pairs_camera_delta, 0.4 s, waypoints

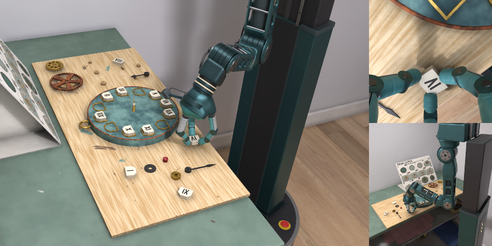R 26 41 1383, -9 80 60, 76 -34 56, 27, tips 0 -22 152, 19 11 152, -19 11 152. Base. Camera 889, 9 -80 -60

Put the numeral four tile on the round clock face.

position x=-33 y=-78 z=-1 rotation rx=-1.8 ry=+14.2 rz=+10.8 grip=-15 thumb thumb_x=+0 thumb_y=+4 thumb_z=-1 index index_x=-6 index_y=-4 index_z=-3 middle middle_x=+6 middle_y=-3 middle_z=-2 | base forward=+0 left=+0 turn_left=+0.0
